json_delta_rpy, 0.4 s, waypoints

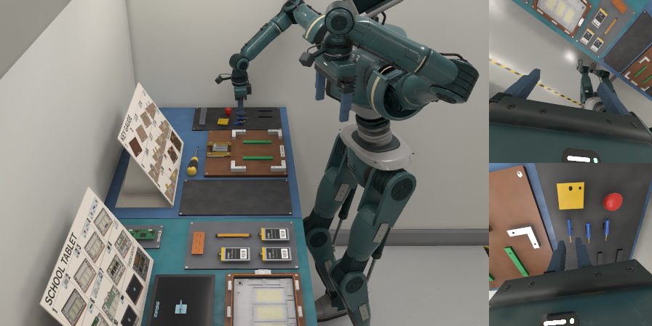R 267 -517 68, -3 -1 -100, -28 -96 2, 20. L 360 379 521, 0 0 -100, 0 -100 0, 110. Base. Camera 960 1428 1109, -29 -80 -53, -94 34 0

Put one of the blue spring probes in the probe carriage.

{"right": {"position": {"x": -31.9, "y": -30.3, "z": -18.0}, "rotation": {"roll": 0.2, "pitch": -1.3, "yaw": -7.3}}, "base": {"forward": -0.1, "left": 0.0, "turn_left": 0.0}}
